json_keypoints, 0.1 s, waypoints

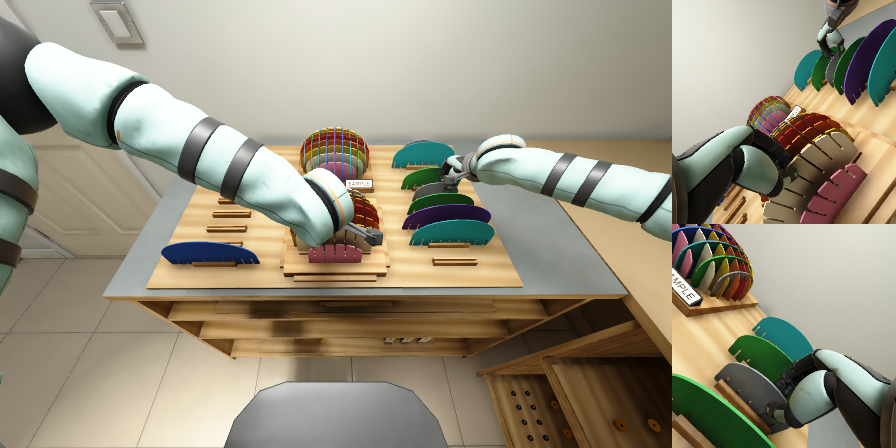R 625 -290 927, 12 0 -99, 99 1 12, 16, tips 13 25 104, 18 54 105, 3 53 106. L 437 1 988, 7 1 -100, -99 11 -7, 0, tips 15 -37 102, 19 -46 103, 4 -45 101. Base. Head 0 45. Camera 136 -1 1370, 62 0 -78, 0 -100 0
{"right": {"points": [610.6, -290.1, 1045.9, 607.1, -289.7, 924.6, 642.8, -289.4, 929.0], "thumb": [12.5, 25.0, 104.2], "index": [17.9, 53.8, 105.4], "middle": [3.3, 53.4, 105.7]}, "left": {"points": [428.6, 0.6, 1107.7, 426.7, 2.3, 987.3, 446.5, 0.1, 988.7], "thumb": [14.9, -36.6, 101.8], "index": [18.9, -46.3, 103.4], "middle": [4.1, -45.1, 101.2]}, "base": [0.0, 0.0, 0.000], "head": [0.001, 0.777]}

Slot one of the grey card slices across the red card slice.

{"right": {"points": [609.9, -289.3, 1046.0, 607.0, -289.6, 924.7, 643.0, -289.4, 929.2], "thumb": [12.6, 24.7, 104.2], "index": [17.9, 53.9, 105.4], "middle": [3.3, 53.5, 105.6]}, "left": {"points": [429.0, 0.6, 1106.0, 427.2, 2.3, 985.6, 447.0, 0.1, 986.9], "thumb": [16.2, -50.5, 94.8], "index": [17.6, -38.8, 100.5], "middle": [3.5, -40.1, 98.1]}, "base": [-0.1, -0.1, 0.000], "head": [-0.014, 0.762]}
